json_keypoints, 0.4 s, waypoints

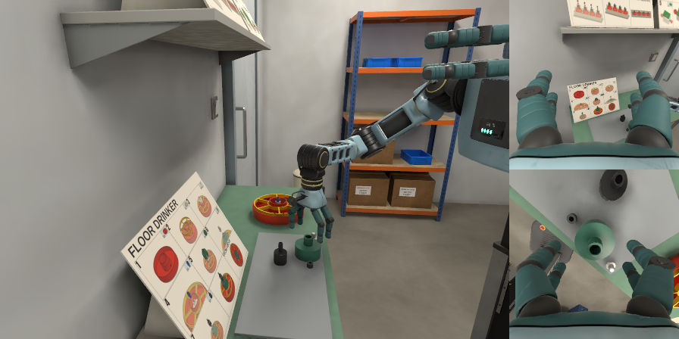R 462 -250 95, 0 0 -100, 45 -89 0, 89, tips 19 -53 131, 19 53 131, -19 53 131, -19 -53 131. L 477 151 567, 76 -65 -7, -65 -76 1, 112, tips 19 66 131, 19 -66 131, -19 -66 131, -19 66 131. Base. Camera 814 531 560, -22 -92 -31, -97 24 -1
{"right": {"points": [462.1, -249.8, 215.5, 437.5, -200.9, 95.5, 486.5, -298.8, 95.5], "thumb": [18.6, -53.1, 131.5], "index": [18.6, 52.6, 131.1], "middle": [-18.6, 52.9, 131.3], "ring": [-18.6, -53.0, 130.9]}, "left": {"points": [385.5, 228.6, 575.9, 433.9, 100.8, 568.2, 519.2, 201.1, 566.5], "thumb": [18.6, 66.1, 131.0], "index": [18.6, -66.1, 131.0], "middle": [-18.6, -66.1, 131.0], "ring": [-18.6, 66.2, 131.0]}, "base": [0.0, 0.0, 0.000]}

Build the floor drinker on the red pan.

{"right": {"points": [463.7, -250.7, 154.3, 439.0, -201.4, 34.4, 488.2, -299.8, 34.3], "thumb": [18.6, -53.3, 131.5], "index": [18.6, 53.0, 131.0], "middle": [-18.6, 53.3, 131.2], "ring": [-18.6, -53.4, 131.3]}, "left": {"points": [385.8, 229.2, 575.8, 434.2, 101.4, 567.9, 519.6, 201.6, 566.5]}, "base": [0.0, 0.1, 0.000]}
